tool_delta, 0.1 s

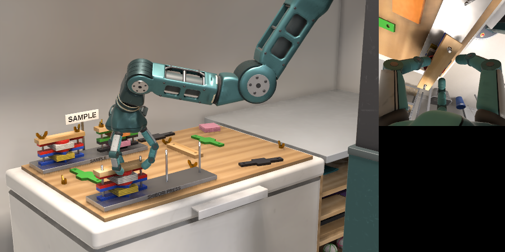R -154 519 1460, 1 100 -4, 61 -4 -79, 59, tips 0 -33 146, 35 20 147, -34 20 147. Base. Camera 618, 0 27 96, 100 1 0

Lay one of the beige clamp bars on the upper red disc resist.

R501501507498501500507t500490503i500500500m500500500 B500500500
